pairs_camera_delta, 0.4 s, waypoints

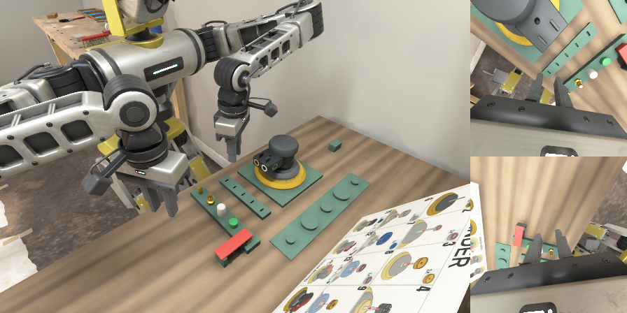R -131 92 458, 2 78 63, -94 -19 27, 27. L -2 -7 646, 2 78 63, -34 60 -73, 23. Base. Camera 1289, -1 -78 -63

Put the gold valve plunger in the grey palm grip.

R: position x=-46 y=+28 z=-32 rotation rx=+0.2 ry=+11.7 rz=+10.0 | L: position x=-92 y=+62 z=-11 rotation rx=+0.0 ry=+11.3 rz=+9.3 | base forward=+0 left=+0 turn_left=+0.0
